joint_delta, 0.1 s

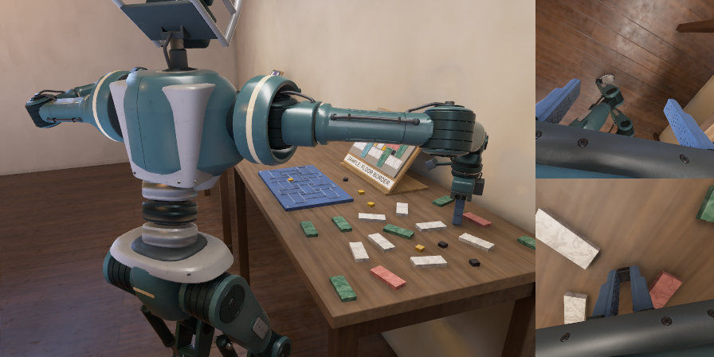R joints 93 82 -110 79 -86 73 -93, 398 -569 18, 0 0 -100, 100 0 0, 15. L joints 132 100 -118 127 -88 104 -90, 293 411 151, 0 0 -100, 86 -50 0, 110. Torso joints 401. Base. Camera -614 -585 485, 81 47 -36, 49 -87 -3

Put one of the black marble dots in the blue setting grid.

R502501502501499504500485 B500500500
